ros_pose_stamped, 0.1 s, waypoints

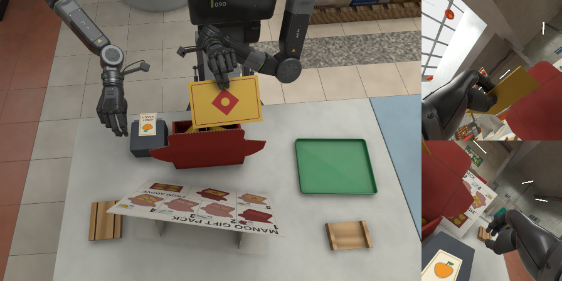R 417 -380 162, 57 0 -82, 82 0 57, 13, tips 15 33 124, 24 61 126, 6 61 125, -10 41 66, -21 39 60. L 359 -61 274, 93 21 -32, -32 0 -95, 0, tips 15 -40 123, 24 -54 125, 6 -54 124, -10 -43 56, -22 -42 51. Base. Camera 799 -111 894, -40 0 -92, 8 100 -3
right_pose: {position: {x: 0.4167, y: -0.3804, z: 0.1621}, orientation: {x: 0.675, y: 0.674, z: 0.213, w: 0.213}}
right_gripper: {position: 0.0127}
right_thumb: {thumb_x: 0.0147, thumb_y: 0.0332, thumb_z: 0.1244}
right_index: {index_x: 0.0243, index_y: 0.0613, index_z: 0.1259}
right_middle: {middle_x: 0.0061, middle_y: 0.0605, middle_z: 0.1253}
right_ring: {ring_x: -0.0098, ring_y: 0.0407, ring_z: 0.0656}
right_little: {little_x: -0.0214, little_y: 0.0387, little_z: 0.0597}
left_pose: {position: {x: 0.3590, y: -0.0607, z: 0.2740}, orientation: {x: -0.615, y: 0.529, z: -0.348, w: 0.470}}
left_gripper: {position: 0.0000}
left_thumb: {thumb_x: 0.0152, thumb_y: -0.0401, thumb_z: 0.1229}
left_index: {index_x: 0.0238, index_y: -0.0537, index_z: 0.1245}
left_middle: {middle_x: 0.0062, middle_y: -0.0541, middle_z: 0.1240}
left_ring: {ring_x: -0.0101, ring_y: -0.0431, ring_z: 0.0556}
left_little: {little_x: -0.0218, little_y: -0.0416, little_z: 0.0507}
base: {forward: 0.0000, left: 0.0000, turn_left: 0.000}

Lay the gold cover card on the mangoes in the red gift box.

right_pose: {position: {x: 0.4169, y: -0.3808, z: 0.1616}, orientation: {x: 0.677, y: 0.673, z: 0.212, w: 0.209}}
right_gripper: {position: 0.0129}
right_thumb: {thumb_x: 0.0147, thumb_y: 0.0333, thumb_z: 0.1244}
right_index: {index_x: 0.0243, index_y: 0.0615, index_z: 0.1259}
right_middle: {middle_x: 0.0061, middle_y: 0.0602, middle_z: 0.1253}
right_ring: {ring_x: -0.0098, ring_y: 0.0408, ring_z: 0.0656}
right_little: {little_x: -0.0212, little_y: 0.0387, little_z: 0.0597}
left_pose: {position: {x: 0.3580, y: -0.1054, z: 0.2047}, orientation: {x: -0.616, y: 0.532, z: -0.347, w: 0.466}}
left_thumb: {thumb_x: 0.0162, thumb_y: -0.0474, thumb_z: 0.1199}
left_index: {index_x: 0.0225, index_y: -0.0483, index_z: 0.1225}
left_middle: {middle_x: 0.0057, middle_y: -0.0501, middle_z: 0.1217}
left_ring: {ring_x: -0.0104, ring_y: -0.0426, ring_z: 0.0556}
left_little: {little_x: -0.0213, little_y: -0.0415, little_z: 0.0507}
base: {forward: 0.0001, left: -0.0002, turn_left: 0.000}
